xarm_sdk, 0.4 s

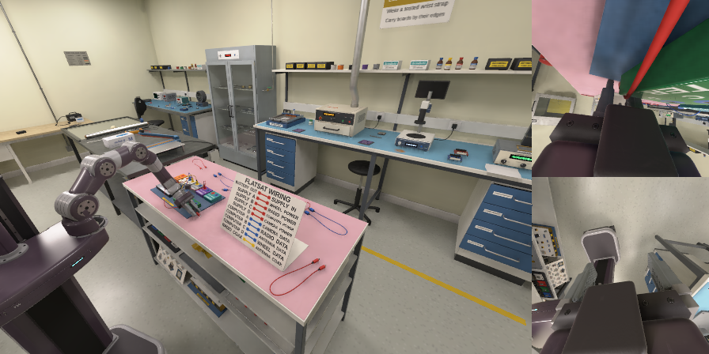R 308 -274 216, 0 0 -100, 0 -100 0, 94. L 243 589 23, 71 -8 -70, 11 99 0, 24. Base. Camera 978 -208 773, -32 82 -47, 94 34 -3
right.set_servo_cartesian([308.4, -274.5, 216.5, -179.9, 0.0, 0.0])
right.set_gripper_position(850)
left.set_servo_cartesian([242.7, 588.7, 22.7, 179.8, 45.6, 173.5])
left.set_gripper_position(219)
base.move(0.0, 0.0, 0.0)

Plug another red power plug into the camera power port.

right.set_servo_cartesian([309.0, -272.2, 217.2, -180.1, 0.0, 0.0])
left.set_servo_cartesian([242.9, 588.8, 23.6, 181.1, 45.0, 175.0])
left.set_gripper_position(1)
base.move(0.0, 0.1, 0.0)
